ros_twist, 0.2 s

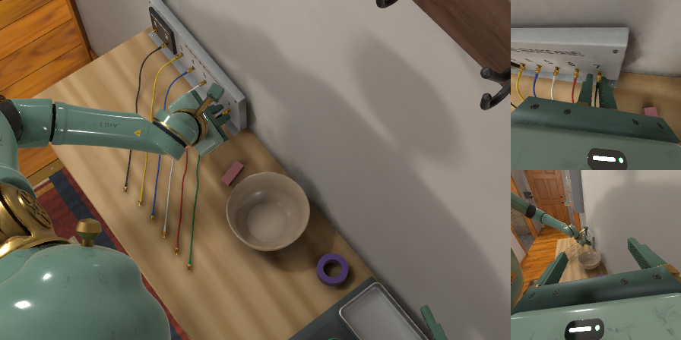R 377 -107 321, 29 95 -7, 94 -27 21, 110. L 477 433 39, 65 25 -72, 0 -94 -33, 13. Camera 100 -198 1344, 25 34 -91, 80 -60 -1

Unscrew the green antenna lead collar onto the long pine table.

right_twist: {linear: {x: 0.000, y: -0.001, z: 0.000}, angular: {x: 0.00, y: 0.00, z: 0.00}}
right_gripper: {position: 0.110}
left_twist: {linear: {x: -0.004, y: -0.020, z: 0.061}, angular: {x: 0.00, y: 0.00, z: 0.00}}
left_gripper: {position: 0.012}
